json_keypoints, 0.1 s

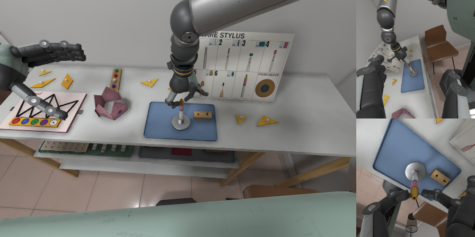R 507 -46 146, 0 1 -100, 51 -86 -1, 23, tips 0 -21 129, 23 102 129, 0 19 130, -23 100 131. L 405 223 362, -4 -93 -36, -90 19 -40, 126, tips 0 76 145, 23 -74 147, 0 -74 147, -23 -74 147. Camera 125 -3 604, 56 -4 -83, -7 -100 0
{"right": {"points": [506.9, -46.5, 266.1, 495.7, -27.4, 146.2, 517.5, -64.2, 146.0], "thumb": [0.0, -21.5, 128.6], "index": [23.0, 101.9, 129.3], "middle": [0.0, 19.0, 130.4], "ring": [-23.0, 100.5, 131.1]}, "left": {"points": [410.0, 335.4, 404.6, 339.9, 237.4, 332.4, 470.8, 209.5, 391.1], "thumb": [0.0, 75.8, 144.9], "index": [23.0, -74.1, 146.5], "middle": [0.0, -74.1, 146.5], "ring": [-23.0, -74.1, 146.5]}}

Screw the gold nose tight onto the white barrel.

{"right": {"points": [507.3, -45.9, 266.1, 488.6, -33.6, 146.3, 524.6, -57.3, 146.0], "thumb": [0.0, -21.4, 128.6], "index": [23.0, 102.0, 129.0], "middle": [0.0, 19.1, 130.3], "ring": [-23.0, 103.4, 128.2]}, "left": {"points": [409.8, 335.6, 404.9, 339.9, 237.7, 332.5, 470.6, 209.7, 391.3]}}
